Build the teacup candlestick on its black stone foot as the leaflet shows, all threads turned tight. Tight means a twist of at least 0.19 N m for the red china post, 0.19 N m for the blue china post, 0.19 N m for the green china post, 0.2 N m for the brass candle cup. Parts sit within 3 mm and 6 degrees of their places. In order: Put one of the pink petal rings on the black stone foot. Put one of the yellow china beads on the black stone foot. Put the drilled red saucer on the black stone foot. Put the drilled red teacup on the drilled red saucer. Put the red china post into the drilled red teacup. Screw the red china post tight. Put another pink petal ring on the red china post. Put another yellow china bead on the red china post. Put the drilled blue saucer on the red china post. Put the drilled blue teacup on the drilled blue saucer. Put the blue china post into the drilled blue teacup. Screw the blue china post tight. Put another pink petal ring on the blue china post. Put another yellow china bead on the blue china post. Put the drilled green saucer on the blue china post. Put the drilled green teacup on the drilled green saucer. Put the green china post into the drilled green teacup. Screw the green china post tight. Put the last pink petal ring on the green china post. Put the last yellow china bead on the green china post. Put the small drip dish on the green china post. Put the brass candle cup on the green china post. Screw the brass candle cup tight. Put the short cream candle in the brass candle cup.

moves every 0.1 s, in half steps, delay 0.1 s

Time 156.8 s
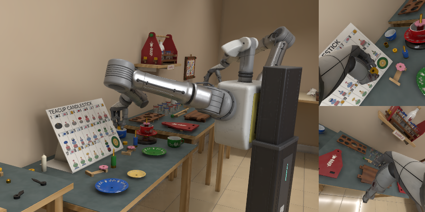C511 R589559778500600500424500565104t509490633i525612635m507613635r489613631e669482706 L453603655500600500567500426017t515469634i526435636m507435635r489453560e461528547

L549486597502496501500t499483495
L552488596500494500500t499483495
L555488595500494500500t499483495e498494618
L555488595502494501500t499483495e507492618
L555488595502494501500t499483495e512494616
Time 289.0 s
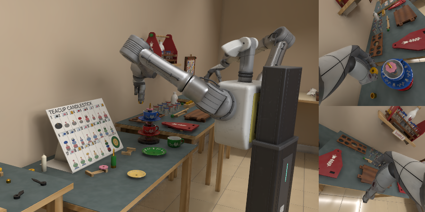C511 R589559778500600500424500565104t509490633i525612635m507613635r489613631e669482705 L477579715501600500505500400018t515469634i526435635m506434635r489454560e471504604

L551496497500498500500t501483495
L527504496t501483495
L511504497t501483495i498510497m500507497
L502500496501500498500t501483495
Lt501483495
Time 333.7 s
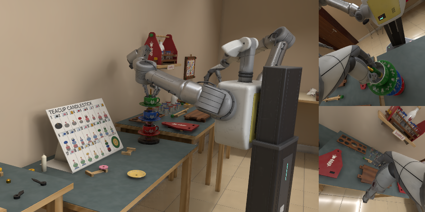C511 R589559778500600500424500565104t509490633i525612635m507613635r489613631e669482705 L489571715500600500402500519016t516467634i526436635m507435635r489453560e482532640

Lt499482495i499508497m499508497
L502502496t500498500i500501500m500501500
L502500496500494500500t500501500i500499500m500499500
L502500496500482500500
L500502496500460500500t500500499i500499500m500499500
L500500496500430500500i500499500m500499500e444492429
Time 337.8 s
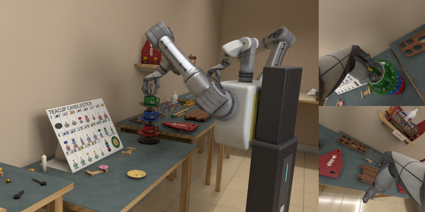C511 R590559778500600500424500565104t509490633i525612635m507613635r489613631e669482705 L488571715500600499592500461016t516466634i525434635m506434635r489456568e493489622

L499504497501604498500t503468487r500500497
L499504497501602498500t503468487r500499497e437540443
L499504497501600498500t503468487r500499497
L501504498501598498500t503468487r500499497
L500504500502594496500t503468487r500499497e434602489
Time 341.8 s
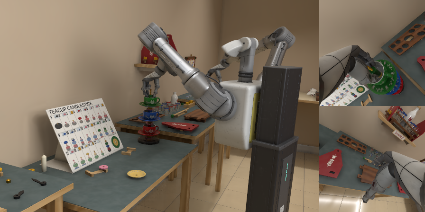C511 R590559778500600500424500565104t509490633i525612635m507613635r489613631e669482705 L489571715501600500590499456028t515472634i525427636m507427636r489457571e490491620

L499496497498394504500
L501496498496396503500e578526589
L502498496497408501500
L504496497499446502500e541524548
hold
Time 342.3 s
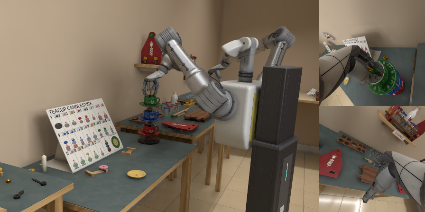C511 R589559778500600500424500565104t509490633i525612635m507613635r489613631e669481705 L488571715501600500590499545028t515472634i525427636m507427636r489457571e508494640

hold
hold
Lt501497500i500503500m500503500
L499498497t501494500i500506500m500506500
L500496496500508500500i500507500
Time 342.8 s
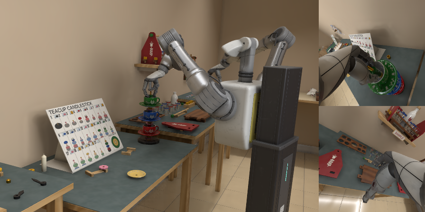C511 R589559778500600500424500565104t509490633i525612635m507613635r489613631e669482705 L489571715500600500586500551027t515471634i525427636m507428636r489457571e510495642

L500496496500522500500t501495500i500506500m500506500
L500498496500552500500t500499499i500501499m500502499
L499500497500584500500t501487496i499506498m499506497r500500499e458472442
L500502496500602500500t503474491i498511496m499511494r500500497
L502502496501604498500t504466486i498515495m499515493
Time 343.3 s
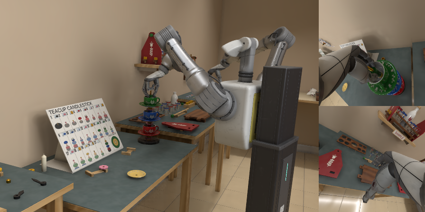C511 R589559778500600500424500565104t509490633i525612635m507613635r489613631e669482705 L488571715500600499598500518019t515468634i525433635m507433635r489457571e505491635

L500502496501604498500t504468487r500500497e424500421
L499504497501606498500t503469487r500500497
L501504498501606498500t503469487r500500497e422526424
L499504497502604496500t503469487r500500497
L501504498502604496500t503469487i497515494r500499497e438540441
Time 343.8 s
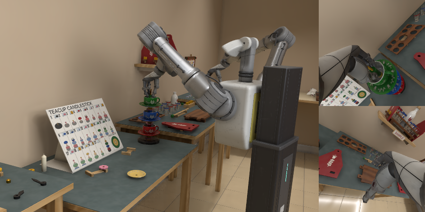C511 R589559778500600500424500565104t509490633i525612635m507613635r489613631e669482706 L489571715499600499572500430015t516466634i526434635m507433635r489457566e486491615

L501504498501602498500t503469487r500499497
L501502498501598498500t503469487r500499497
L502502501501592498500t503469487r500499498e434600489
L502502501501594498500t503469487e425646506
L499504497499600497500t503469487r500499499
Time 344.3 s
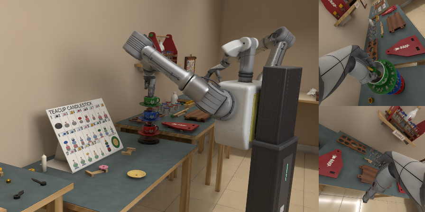C511 R590559778500600500424500565104t509490633i525612635m507613635r489613631e669482706 L489571715499600499490499400015t516466634i526434635m506434635r489455562e471505604

L499504497499604497500t503469487i498514495r500499499
L503502499499606497500t503469487r499498499
L503502499499606497500t503469487
L503502499499606497500t503469487
L504504497498606499500t503469487e570518617
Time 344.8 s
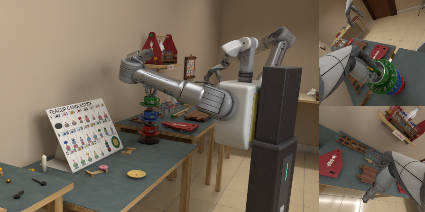C511 R589559778500600500424500565104t509490633i525612635m507613635r489613631e669482706 L488571715499600500415499448015t516466634i526434635m506434635r489453560e467531619

L504504497498606499500t503469487
L505502498498580499500t502469488e580498595
L505502496496538498500t502469487
L505504496497510501500t502469487
L505502496t502469487
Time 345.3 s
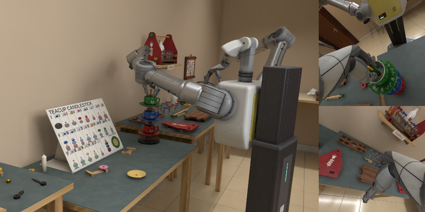C511 R589559778500600500424500565104t509490633i525612635m507613635r489613631e669481705 L488571715500600501402500519015t516466634i527434635m507434635r488453560e482532640

Lt502470488
Lt501485496i498507498m500507498
L505498496t500499500i500499500m500500501
L505498496500492500500t500501500m500499500
L504498497500480500500
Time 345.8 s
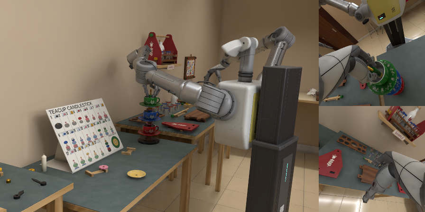C511 R589559778500600500424500565104t509490633i525612635m507613635r489613631e669482705 L488571715500600500402500519018t515468635i526434635m507433636r488453560e483532641

L502498496501454498500t500499499i500499500m500499499
L500498496501424498500t500500499i500498500m500498500e440494424
L500498496501404498500t500503499i500495500m500495500r500501501
L500496496501396498500i500495500r500502505
L502496496503394499500t500502500r501503507e459456400
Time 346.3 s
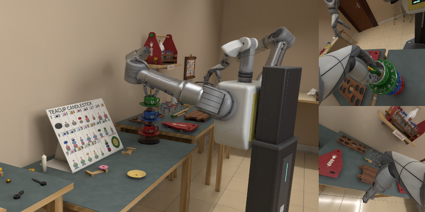C511 R589559778500600500424500565104t509490633i525612635m507613635r489613631e669482705 L488571715499600499408499460025t515471634i527430635m507429635r488453561e471530626

L502498496503396499500i499499500r501503507
L502498496503398499500r500501506
L501498498503400499500i499500500m500499500r500500504e520406452
L499496497504402500500e543390473
L500496496504406502500
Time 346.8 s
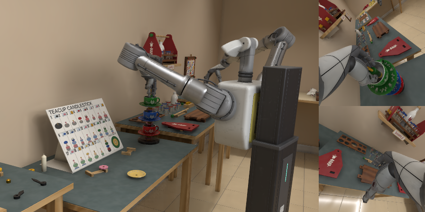C511 R589559778500600500424500565104t509490633i525612635m507613635r489613631e669482705 L488571715500600499477499403028t515472634i525428635m507427635r489456570e468513606

L503496495502408501500
L499498497502404501500
L498498499502398501500e551458549
L498498499501394503500
L501496498501394503500e571468577
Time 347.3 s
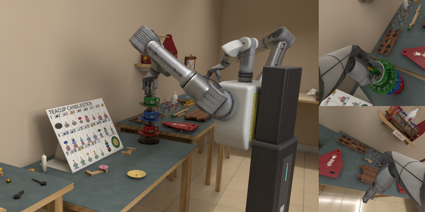C511 R589559778500600500424500565104t509490633i525612635m507613635r489613631e669482706 L488571715501600500560499420028t515472634i525428635m507427635r489456571e480495609

L501496498499396502500
L499496497498396504500e581488588
L499496497498396504500
L499496497498396504500
L501496498499396502500e578528589
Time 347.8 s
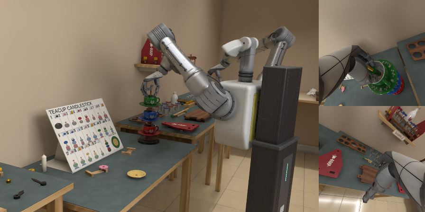C511 R589559778500600500424500565104t509490633i525612635m507613635r489613631e669481705 L488571715501600501600499502028t515472634i525428635m507427635r489456571e498490629

L502498496497408501500
L504496497497446501500e542524549
L502498496499480502500
hold
hold
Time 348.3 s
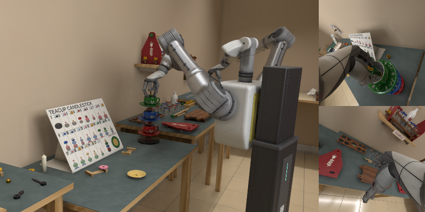C511 R589559778500600500424500565104t509490633i525612635m507613635r489613631e669481705 L488571715500600500585500552028t515472634i525428635m507427635r489456571e510494642

L501494498t500499500i500501500m500502500
L501494498500502500500t501496500i500504500m500505500
L502494496500510500500t501492501i500508501m500508501
L500496496500522500500t502490500i500509500m500504500
L499498497500552500500t500497500i500499500m500505500
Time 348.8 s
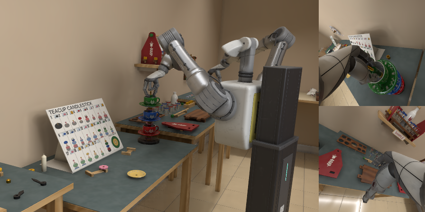C511 R589559778500600500424500565104t509490633i525612635m507613635r489613631e669482705 L489571715500600500588500548019t516468634i526431636m507432636r489456571e510494642

L499502497500584500500t500495498i499504498m500503498
L499502497500602500500t501483494i498510497m500509496r500500498e443474428
L500502496501604498500t503471488i498516494m499514493r500500497
L501504498501604498500t503469487i498516494m499514493r500500497
L501504498503604499500t503469487m499515493r500500497e421516421
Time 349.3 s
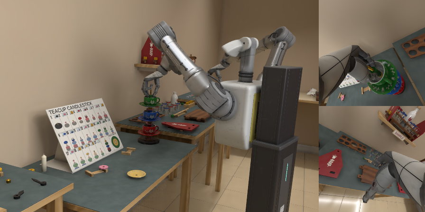C511 R589559778500600500424500565104t509490633i525612635m507613635r489613631e669482705 L489571715500600499596500471016t516466634i526433635m506434635r489456569e498488627

L501504498501606498500t503470488m500514494r500500497
L501504498501606498500t503470488r500500497e427536431
L501504498501602498500t503470488r500499497
L501504498501600498500t503470488r500499497
L503504499502596496500t503470488r500499497
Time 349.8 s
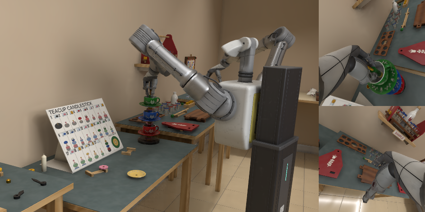C511 R589559778500600500424500565104t509490633i525612635m507613635r489613631e669482706 L488571715499600499532500405015t516466634i526434635m506434635r489456564e480494608

L503504499502594496500t503470488r500499497e434600489
L503504499499594497500t503470488e427644507
L499504497499600497500t503470488r500499499
L501504498499604497500t503469488
L505504498499606497500t503470488
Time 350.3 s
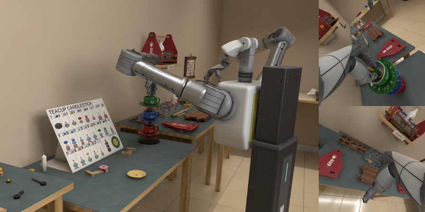C511 R589559778500600500424500565104t509490633i525612635m507613635r489613631e669482706 L488571715499600500447500415015t516466634i526434635m506434635r489454561e465519607

L504504497497606496500t503470488
L504504497496606498500t503469488
L504504497498606499500t502469488e571514620
L505504496498606499500t502469488
L506504496496580498500t502470488i497516495
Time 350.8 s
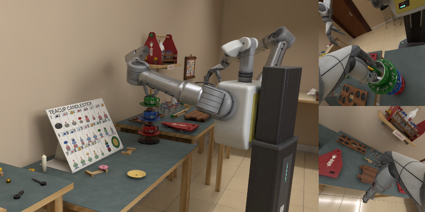C511 R589559778500600500424500565104t509490633i525612635m507613635r489613631e669482705 L488571715500600502400500494015t516466634i526434635m506434635r489454561e473532630

L505504496496538500500t502469488
L505504496497510501500t502469487
Lt502469487
Lt502470488i497514494m500513494
L505502496t501485496i498507498m500506498
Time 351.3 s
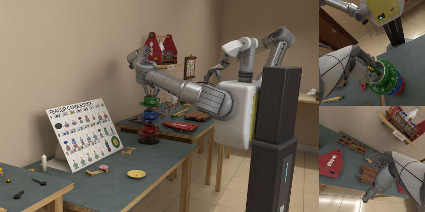C511 R589559778500600500424500565104t509490633i525612635m507613635r489613631e669482705 L488571715500600501402500521015t516466634i526434635m506435635r489454561e483532641

L505500496498498499500t500500501i500500501m499500500
L503498495498490499500t500501500i500499500m500499500
L503500495498480499500e488496485
L502500496500454500500t500499499i500499499m500499500
L502498496500424500500t500500499i500498500m500498500
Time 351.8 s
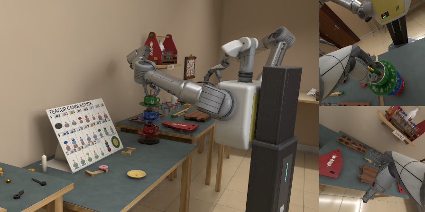C511 R589559778500600500424500565104t509490633i525612635m507613635r489613631e669482705 L489571715499600500400500510020t515470634i526433635m506434635r489454561e481532639

L501498494501404498500t500503499i500494500m500495500r500500501e432488400
L501498494503396499500m501495500r500502505
L500496496503394499500t500502500m501496500r500501506e458458402
L502496496504394497500r500501506
L501498498504396497500t500499500r500501506e498424429
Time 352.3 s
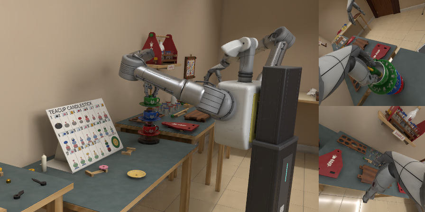C511 R589559778500600500424500565104t509490633i525612635m507613635r489613631e669482705 L488571715499600499429498429028t515473634i526427635m507428635r489455566e467526615

L502498496503400499500t500499500
L502496496503404499500i499500500r500501503e542394474
L504496497503406499500
L502496496502406501500
L499500497502402501500
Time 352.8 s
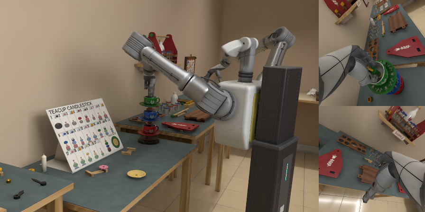C511 R590559778500600500424500565104t509490633i525612635m507613635r489613631e669482705 L489571715501600499510499401028t515472634i525427635m507428635r489457571e473502604

L498500499502398501500e551460549
L498498499501394503500
L500494500501394503500e573468578
L501496498501396503500
L501496498498396504500
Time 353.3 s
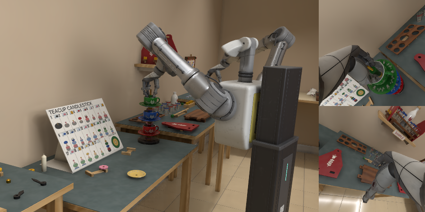C511 R589559778500600500424500565104t509490633i525612635m507613635r489613631e669482706 L489571715501600500585499448028t515472634i525427635m507428635r489457571e487491616

L499498497498394504500e581504593
L501498498499394502500
L501496498499394502500e578528589
L502498496497408501500
L504496497497446501500e542526549
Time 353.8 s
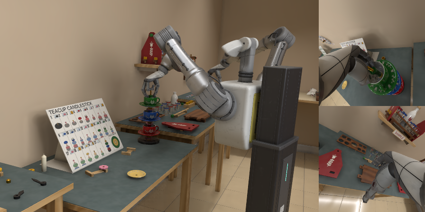C511 R589559778500600500424500565104t509490633i525612635m507613635r489613631e669482705 L488571715501600501592499538028t515472634i525427635m507428635r489457571e506492637

hold
L502498496499496502500
hold
L502498496
Lt500499500i500502500m500502500
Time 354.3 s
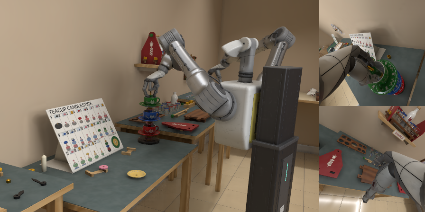C511 R589559778500600500424500565104t509490633i525612635m507613635r489613631e669482705 L489571715500600500585500553028t515472634i525427635m507428635r489457571e511495643

L501496498500502500500t501496500i500505500m500505500
L499496497500504500500t501492500i500508500m500508500
L500496496500510500500t501491501i500505500m500504500
L502498496500526500500t500497501i500501500m500501500
L501500498500560500500t501489496i499506498m500505497r500500498
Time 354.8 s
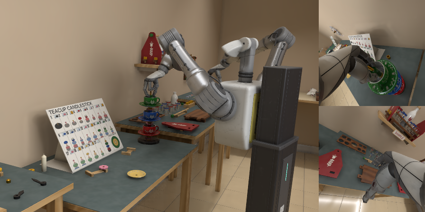C511 R589559778500600500424500565104t509490633i525612635m507613635r489613631e669482705 L489571715500600500588500547019t516467635i526432636m507433636r489457571e511494642

L499502497502588501500t502478490i498513495m499512494r500500497
L497502496503602499500t503471487i498516494m499515493r500500497e439474426
L499502497501604498500t503472488r500500497
L501502498501604498500t503470488i498515495r500500497
L501504498501604498500t503471488m500514494r500500497e421516421
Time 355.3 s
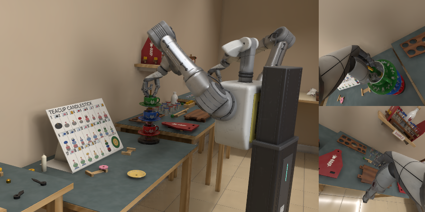C511 R589559778500600500424500565104t509490633i525612635m507613635r489613631e669482705 L489571715499600499595500467015t516466633i526433635m506434634r489457567e498488626

L501504498501606498500t503471488r500499497
L501504498501604498500t503471488r500499497e428536434
L501504498502602496500t503471488r500499497
L503504499500600496500t503471488r500499497
L503504499501596498500t503471488e446566479
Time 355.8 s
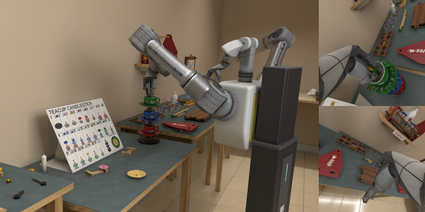C511 R589559778500600500424500565104t509490633i525612635m507613635r489613631e669482706 L488571715499600500529500404015t516466633i526434635m507434634r489455562e480494608

L504504500501592498500t503471488r500499499e431610494
L503504499499594497500t503470488r500498499e430644514
L499504497497600496500t503470488
L501504498497606496500t503470488
L505504498499606497500t503470488
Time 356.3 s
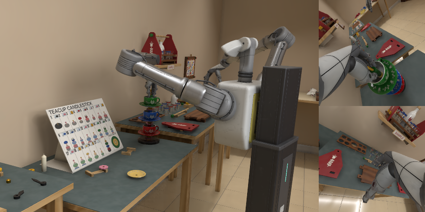C511 R589559778500600500424500565104t509490633i525612635m507613635r489613631e669482706 L488571715498600500444499417015t516466633i526434635m507434634r489453560e465520607

L504504497499606497500t503470488
L504504497496606498500t503470488m499513495e554540613
L504504497496606498500t503470488e577512618
L506504496496604498500t503470488
L506504496496572498500t503470488
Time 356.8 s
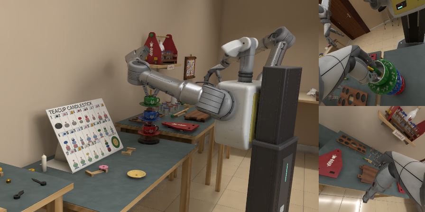C511 R589559778500600500424500565104t509490633i525612635m507613635r489613631e669482705 L488572715500600502400500498015t516466633i526434635m506434635r489453560e474532631

Lt503470488
L504504493497506501500t503470488
Lt503470488
L505504496t503470488
Lt503470488
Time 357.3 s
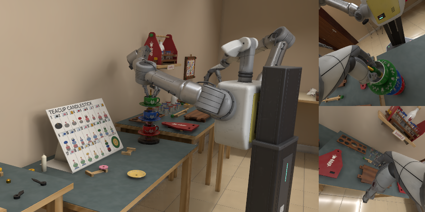C511 R589559778500600500424500565104t509490633i525612635m507613635r489613631e669482705 L488572715500600501402500520015t516466634i526434635m506435635r489453560e483533641

Lt502474490i497512495m500511495
L505502496t501489497i499505498m500505498
L505498496498498499500t500501500i501500500m499500500
L505498496498488499500i500499500m500499500
L502498496500476500500i500499500e482496482
L502500496500448500500t500499500i500498500m500498500
L502498496500418500500t500501499i500497500m500497500e437494416
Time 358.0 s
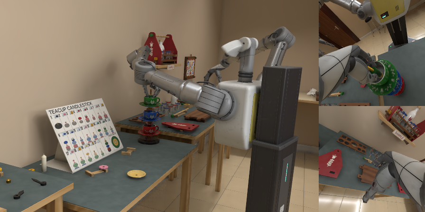C511 R589559778500600500424500565104t509490633i525612635m507613635r489613631e669482705 L489571715500600500401500512020t515469634i526433635m506434635r489453560e481532638

L501498494501402498500t500502499i500496500m500496500
L501496494503396499500t500502499e446468396
L502498496503394499500m500498500
L502498496503396499500i500499500m500498500r500502504e484434418
L502498496504400497500t500500501r500501505
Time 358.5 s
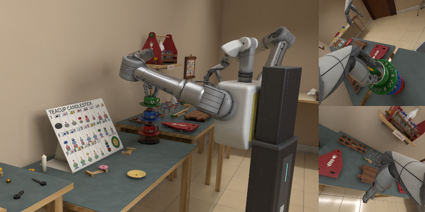C511 R589559778500600500424500565104t509490633i525612635m507613635r489613631e669482705 L489572715498600499426498433026t515472633i526429635m506430635r489453560e467525614

L499496497504402497500i499499500r500501506
L502496496503406499500m501499501r500501506e536408478
L502498496502408501500r500501505
L502498496502408501500r500502504
L499498497502402501500
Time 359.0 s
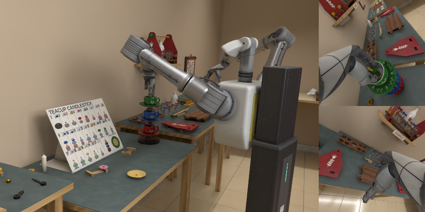C511 R589559778500600500424500565104t509490633i525612635m507613635r489613631e669482706 L489572715500600499504499400028t515472634i525428635m507427635r489455569e472503604

L498498499502398501500e551462551
L498498499501396503500r500500501
L500496500501394503500e572470579
L500496500499394502500
L499496497498394504500
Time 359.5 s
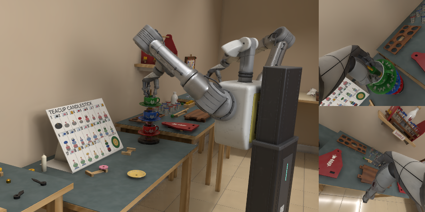C511 R589559778500600500424500565104t509490633i525612635m507613635r489613631e669482705 L489572715501600500581499442028t515472634i525428635m507427636r489457571e486493616

L499496497498394504500e580502590
L501496498498396504500
L502496496499396502500
L502498496497410501500
L502500496497450501500
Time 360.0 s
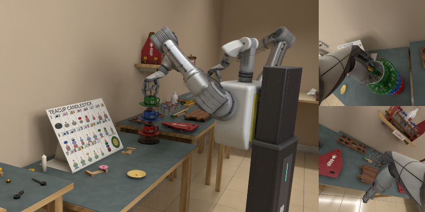C511 R590559778500600500424500565104t509490633i525612635m507613635r489613631e669482705 L488571715501600501595499532028t515472634i525428635m507427636r489456571e503494637

hold
L501496494499498502500
L502496496
Lt500498500i500501500m500503499
L501496498t501494501i500504501m500506500e508500506
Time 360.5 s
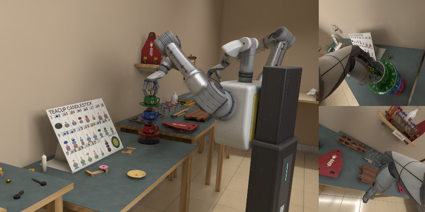C511 R589559778500600500424500565104t509490633i525612635m507613635r489613631e669482705 L489571715500600500585500552028t515472634i525428635m507427636r489456571e507497642

L499494497500504500500t501491501i500508501
L500494496500510500500t501495500m500505500
L500498496500530500500i500502499m500501499
L499500497500564500500t501488496i499505498m499506498r500500499
L499500497501590498500t503475491i498511495m499511495r500500497e450474436
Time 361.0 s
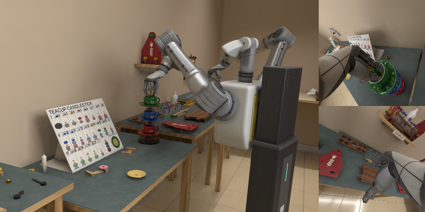C511 R589559778500600500424500565104t509490633i525612635m507613635r489613631e669482705 L489571715500600499590501543019t515468635i526432636m507432636r489456571e506495640

L500500496501602498500t504466486i497516494m499516493
L500502496503604499500t504467486r500500497
L499502497503606499500t503468486r500500497e422508420
L499504497501606498500t503468486i498516494r500500497
L501504498501604498500t503468486r500500497
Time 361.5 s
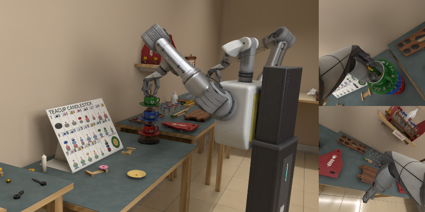C511 R589559778500600500424500565104t509490633i525612635m507613635r489613631e669482706 L489571715500600500590500457016t516465634i525433635m506434635r489456567e490492621

L501504498501604498500t503468486r500499497e435538433
L501504498501606498500t503468487r500499497
L501504498501604498500t503468487r500499497
L500504500501596498500t503468487r500499497
L502504501499594497500t503468487e444602500
